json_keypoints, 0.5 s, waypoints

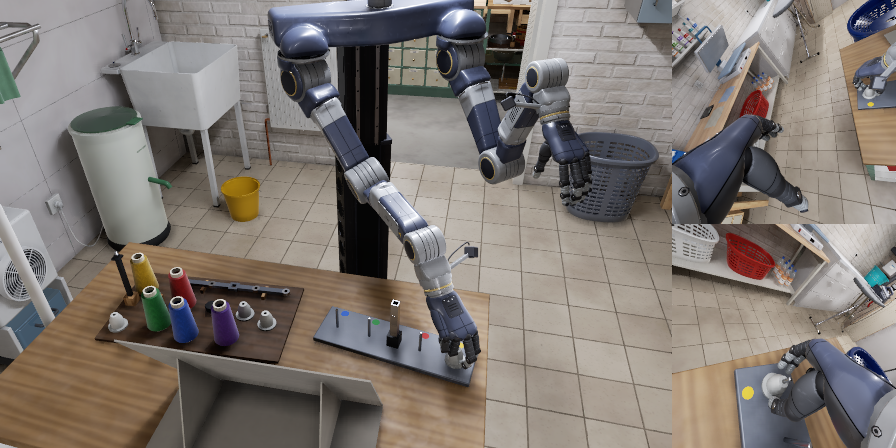R 682 -47 915, 0 1 -100, 98 20 0, 44, tips 15 17 125, 24 76 126, 6 76 125, -10 41 63, -22 40 57. L 514 234 1163, 0 0 -100, -100 0 0, 96, tips 15 12 123, 21 -106 124, 4 -106 125, -13 -107 122, -28 -104 102. Base. Camera 1337 -452 1756, -80 19 -57, 26 96 -4
{"right": {"points": [682.1, -47.4, 1035.4, 651.3, -53.0, 915.3, 713.6, -40.1, 915.6], "thumb": [14.8, 17.4, 124.5], "index": [24.0, 76.1, 125.6], "middle": [6.4, 76.0, 125.0], "ring": [-9.8, 40.6, 62.6], "little": [-22.0, 39.6, 56.8]}, "left": {"points": [514.3, 234.2, 1283.2, 456.0, 234.1, 1163.4, 572.0, 234.1, 1163.1], "thumb": [15.0, 12.0, 123.1], "index": [21.1, -105.7, 124.2], "middle": [4.0, -106.2, 125.3], "ring": [-12.6, -106.9, 121.5], "little": [-28.2, -104.4, 102.2]}, "base": [0.0, 0.0, 0.000]}

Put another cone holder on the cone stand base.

{"right": {"points": [676.1, -62.1, 1137.5, 643.2, -64.9, 1017.8, 707.0, -60.5, 1017.2], "thumb": [14.9, 17.3, 124.5], "index": [24.0, 76.9, 125.6], "middle": [6.4, 75.6, 124.9], "ring": [-9.8, 40.5, 66.2], "little": [-21.2, 39.5, 59.2]}, "left": {"points": [514.0, 234.1, 1283.3, 455.8, 234.0, 1163.4, 571.8, 234.0, 1163.2]}, "base": [-0.2, 0.0, 0.000]}
